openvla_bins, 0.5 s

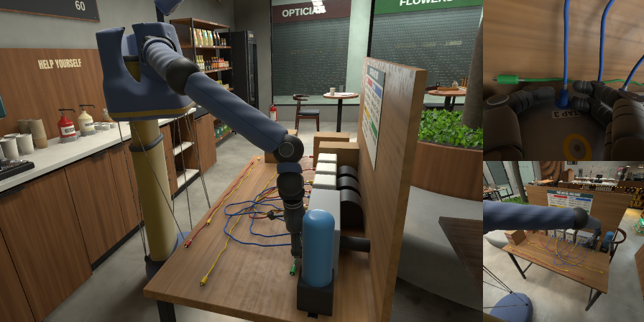R 193 282 974, 20 84 51, 21 -54 81, 27, tips 0 -26 159, 15 24 160, -15 24 159. Base. Camera 637, -5 -94 -34

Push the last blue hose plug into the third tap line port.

125 123 126 128 128 128 33 128 132 128 128 124 128 128 123 128 128 128 128
